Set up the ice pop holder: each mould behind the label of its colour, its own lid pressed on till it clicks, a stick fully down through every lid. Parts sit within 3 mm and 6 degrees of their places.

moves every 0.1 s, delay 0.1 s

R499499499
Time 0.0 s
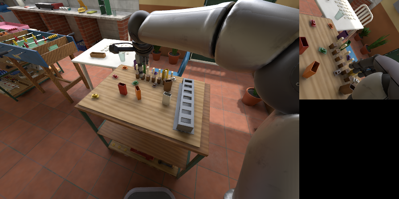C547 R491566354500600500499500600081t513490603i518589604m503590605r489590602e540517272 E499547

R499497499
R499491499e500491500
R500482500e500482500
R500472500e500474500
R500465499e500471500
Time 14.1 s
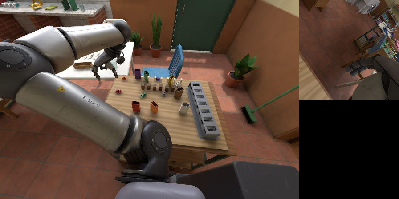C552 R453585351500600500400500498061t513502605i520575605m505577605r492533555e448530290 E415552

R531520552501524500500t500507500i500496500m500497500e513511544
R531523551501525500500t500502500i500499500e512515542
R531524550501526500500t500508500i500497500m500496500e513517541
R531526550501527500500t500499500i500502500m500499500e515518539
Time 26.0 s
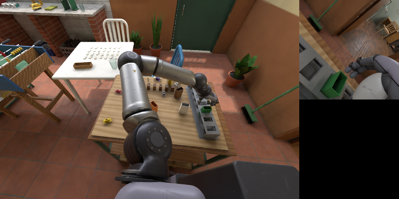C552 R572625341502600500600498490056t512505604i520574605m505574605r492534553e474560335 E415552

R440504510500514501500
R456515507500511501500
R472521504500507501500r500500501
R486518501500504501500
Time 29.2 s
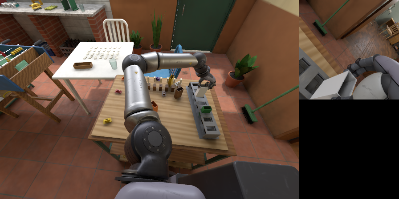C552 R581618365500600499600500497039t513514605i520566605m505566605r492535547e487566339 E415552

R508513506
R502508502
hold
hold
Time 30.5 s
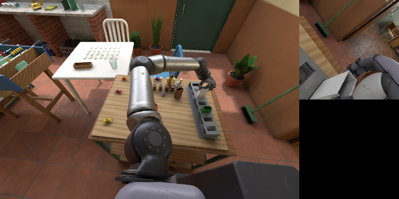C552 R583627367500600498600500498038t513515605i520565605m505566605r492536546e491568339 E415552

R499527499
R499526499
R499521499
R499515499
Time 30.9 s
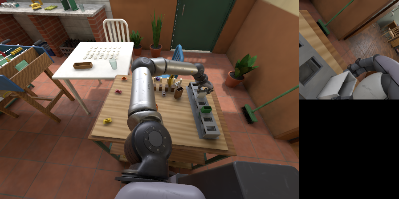C552 R583635367500600499600500498038t513515605i520565605m505566605r492536546e493569340 E415552

R499510499
hold
hold
hold
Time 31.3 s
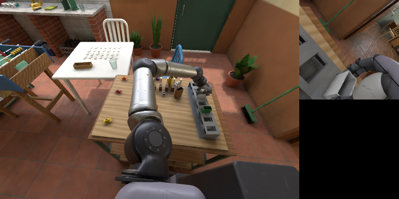C552 R584638367500600499600500498038t513515605i520565605m505566605r492536546e494570340 E415552

Rt500510498i499495499m500496499
R499499499t500504500i500498500m500498500
R499498499t500499500i500501500m500501500
R499496499t500499500i500502500m500502500
R499487499t500498500i500503500m500503500
R497475500500499500500t500497500i500504500m500504500
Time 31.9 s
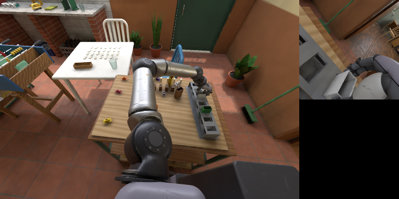C552 R583637367500600499600500498044t512512605i520568605m506569605r492536546e493570340 E415552

R486465503500494500500t500492500i500506500m500506500r500499504
R472461506500488500500t500494500i500504500m500504500
R457466511501482500500r500499504
R447474514501478500500i500501500r500499505
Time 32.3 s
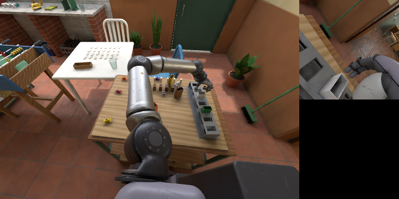C552 R577626369500600499600500507056t512505605i520573605m506574605r492535550e486566338 E415552

R442484516501477500500
R440492517501476500500r500499503
R443502516500478500500r500500502
R449511514500480501500
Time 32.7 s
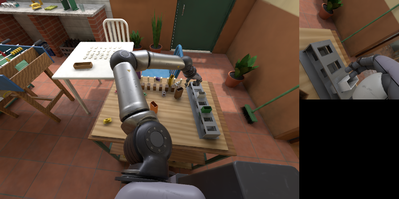C552 R559623374500600500595500532056t512505605i520574605m506574605r492534555e473558333 E415552

R463519509500485501500e486491492
R477522505500489501500
R489517502
hold
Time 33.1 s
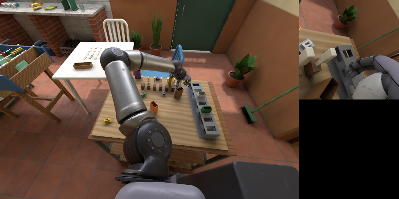C552 R550629377500600500589500545056t512505605i520574605m506574605r492534556e470556332 E415552

hold
R499501499
hold
hold
R500509499
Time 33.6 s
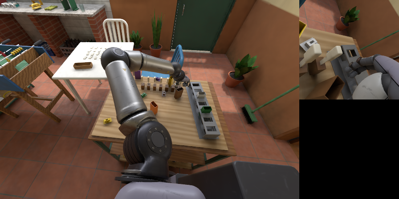C552 R550630377500600500589500546056t512505605i520574605m506574605r492534556e470556332 E415552

R500518499501500499500
R500523499
R500521499t500503500i500496500m500496500
R500515499t500511500i500488500m500488500
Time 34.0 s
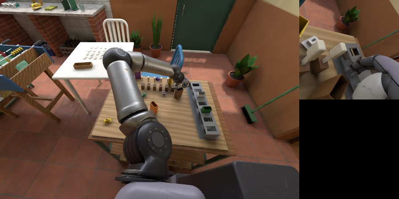C552 R550636377500600500589500546056t512505605i520574605m506574605r492534556e472557333 E415552

R499509499i500488500m500488500
Rt500510500i500495500m500495500
R499502499t501502500i499500500m500499500
Rt501507499i499497500m499497499r500500498
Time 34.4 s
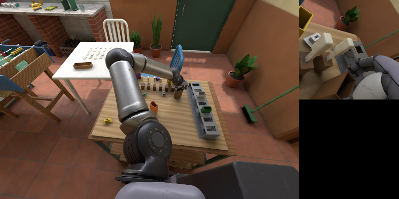C552 R550638377501600501589499546043t512511605i520566606m506566606r492534556e473557334 E415552

Rt501513498i499493499m499493498
Rt501514498r500500497
R500498498t500515498i500491499m500491498
R501489499500501500500r500500498
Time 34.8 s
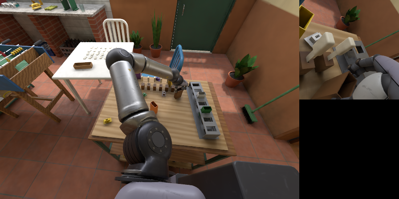C552 R550639377501600500589499546041t513511605i520565605m505565605r492534553e473557333 E415552

R504478499500503500500r500500498
R515466501500508500500r500500498
R528459502500513500500
R541459503500518500500r500500498
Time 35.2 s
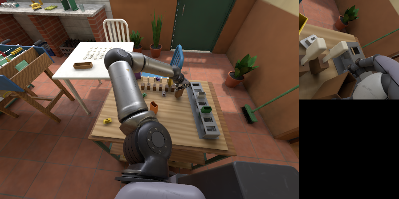C552 R552632377500600500591500542041t512511605i520565606m505565605r492534550e473558333 E415552

R550462504500522500500
R556466504500524500500
R558471505500524499500r500501498
R556481504500521499500
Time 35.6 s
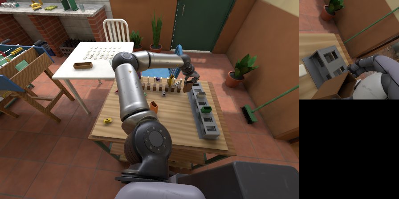C552 R567621379500600500598500520041t512511605i520565606m505565605r492534549e482564337 E415552

R550493504500518499500
R536505502501513499500
R521513501501509500500r499501499
R509512500
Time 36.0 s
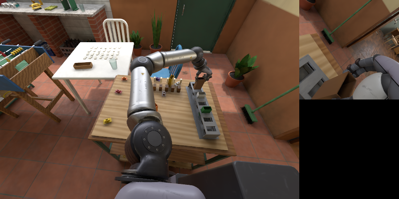C552 R582619380500600500600500502041t512511605i520565606m505565605r492535547e494570340 E415552

hold
hold
hold
hold
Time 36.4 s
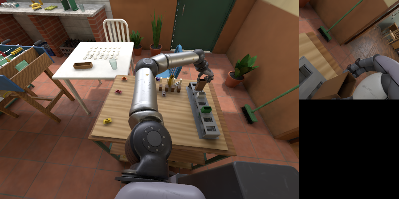C552 R584622380500600501600500499041t512511605i520565606m505565605r491536546e496570340 E415552

R499502500
R499505500
R499508500
R499510499
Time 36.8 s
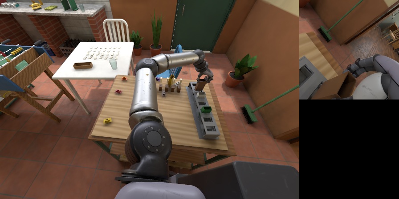C552 R584624381500600501600500499041t512511605i520565606m505565605r491536546e496571340 E415552

R499515499
R499519499
R499524499
R499527499
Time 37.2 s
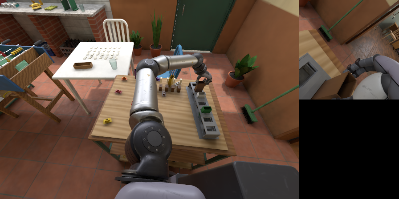C552 R584629381500600501600500499041t512511605i520565606m505565605r491536546e497571340 E415552

R499526499
R499521499
R499515499
R499510499
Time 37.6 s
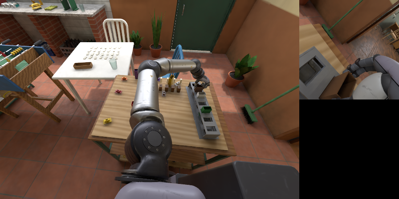C552 R584637381500600501600500499041t512511605i520565606m505565605r491536546e499573340 E415552

hold
hold
hold
hold
Rt501508499i499496499m500496499
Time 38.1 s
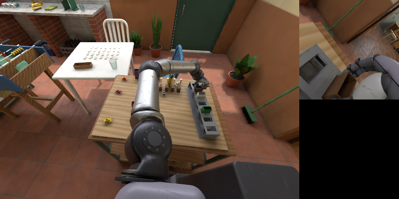C552 R584638381500600501600500499043t512510605i520566606m506566605r491536546e499573340 E415552

R499499499t501500500i500500501m500499500
Rt500499500i500502500m500502500
R499496499t500498500i500503500m500503500
R498486499t500497500i500504500m500504500
R496474500500498500500t500494500i500507500m500507500r500499502
R487466506500492499500t500496500r500499504
R476464513500486500500r500500505
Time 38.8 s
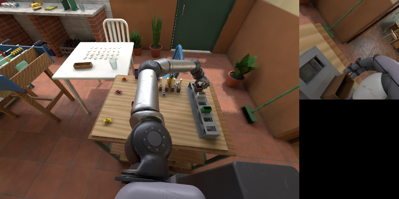C552 R583634381500600501600500500054t512505605i520572606m506572605r491535547e497572340 E415552

R466470519500480500500r501499505
R462478522500477500500r501499504
R460485523500475500500r500499503
R461490523500474500500r500499502
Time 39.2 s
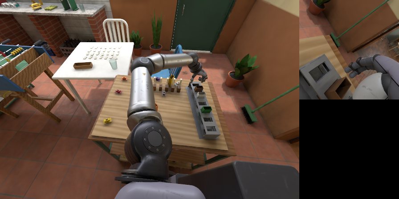C552 R574625387500600501598500520057t512504605i520574606m506574605r492534553e489567339 E415552

R460492523500474500500
R460494523500474500500r500500501
R459496523500474500500
R459497523500474499500
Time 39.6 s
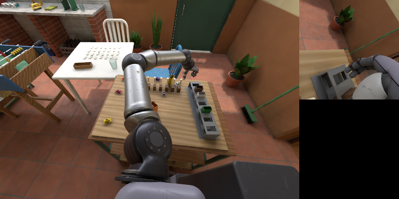C552 R562623394500600500589500546057t512504605i520574606m506574605r492534555e483562337 E415552

R459499523500474499500
R460502523500475500500
R461507523500476500500
R463512522500478500500
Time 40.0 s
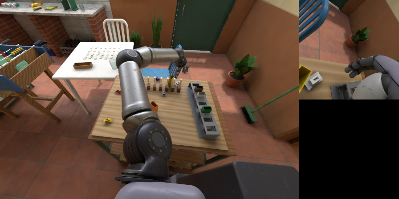C552 R549623402500600500572500569057t512504605i520574606m506574605r492534555e480558336 E415552

R471518517500482500500
R480522510500487500500
R490517504
R495510501
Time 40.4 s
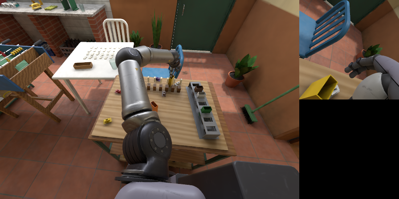C552 R541629407501600500558500581057t512504605i520574606m506574605r492534555e482558336 E415552

hold
hold
hold
hold
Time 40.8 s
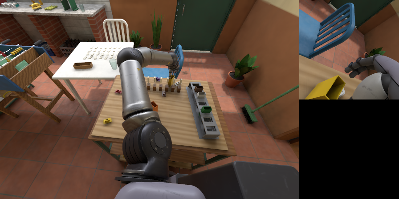C552 R540631407501600500557500582057t512504605i520574606m506574605r492534555e482558336 E415552

R500508500
R501517500
R501521500500500501500
R501520499t501503500i500498500m500496500
R500514499t501511500i500490500m500488500
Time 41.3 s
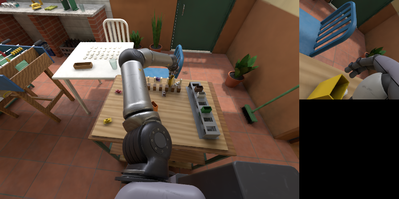C552 R540636408500600500557500582057t512504605i520574606m506574605r492534555e484560337 E415552

R499509498t500511500m500488500
R499504499t500511500i500490500m500495500
R499502499t500500499i500499500
Rt501505499i499497499m500496499r500500499
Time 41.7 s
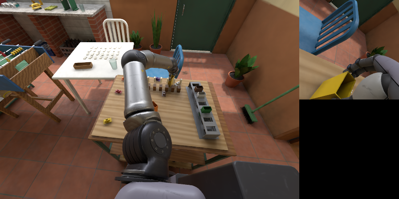C552 R540638408500600500557500582042t512511605i521566606m506566606r492534555e485561338 E415552

Rt501512499i499495499m499493498r500500497
Rt501515498i499494499m499493498
R499497498r500500498
R499487499t501516498i499492499m500492498r500500498
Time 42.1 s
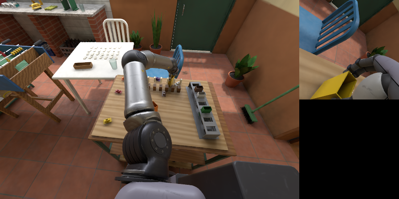C552 R540639408500600500557500582041t513512604i520565605m505565605r492534553e485561338 E415552

R499474499t501515498r500500498
R500456499500502499500r500500498
R500441497500504500500
R502432495500507500500t500515498r500500498
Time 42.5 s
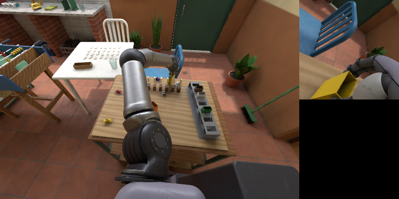C552 R540631408500600500557500582041t513511605i520565605m505565605r492534550e482558336 E415552

R504428490500510500500
R509430481500513500500e481490491
R513436471500516500500r500501498e482491491
R520452458500518500500
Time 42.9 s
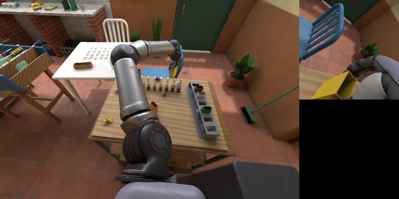C552 R542609405500600500566500575041t513511605i520565605m505565605r492534549e476553333 E415552

R525468448500519500500
R530486440500520500500
R532499436500520500500r500501499
R533507434499520500500
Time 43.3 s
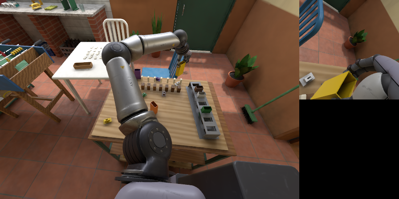C552 R550600389499600501580500560041t513511605i520565605m505565605r492535547e472550330 E415552

R532510434499519499500
R532511434499519499500e502503502
R532511434499520499500
R533511434500520500500
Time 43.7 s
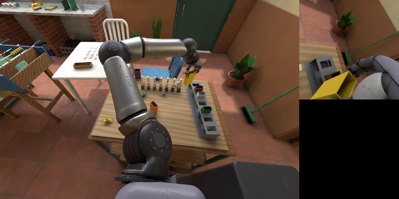C552 R560603369500600500590500543041t513511605i520565605m505565605r492536546e472550330 E415552

R533511434500520500500
R533512434500520500500
R533512434499519500500
R532514434499519500500
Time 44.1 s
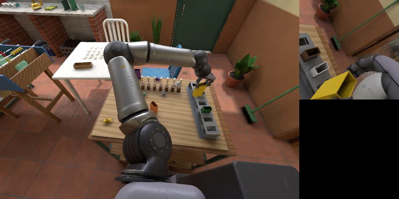C552 R571607349500600501597500522041t513511605i520565605m505565605r492536546e477551333 E415552

R531518437500517500500
R527525444500515499500
R522530454500511499500t499515498i500493499
R514532469499508499500
